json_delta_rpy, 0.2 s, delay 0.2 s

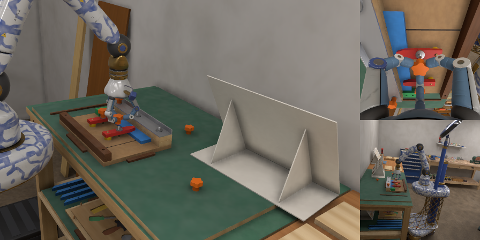R 435 -44 89, 0 0 -100, -86 50 0, 28, tips 0 -23 131, 19 11 132, -19 11 132. Base. Camera -132 -1052 593, 59 71 -39, 79 -61 8

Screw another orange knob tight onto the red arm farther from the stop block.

{"arm": {"position": {"x": 0.7, "y": -1.6, "z": -4.1}, "rotation": {"roll": 0.1, "pitch": 0.0, "yaw": 0.5}, "grip": 0.10}}
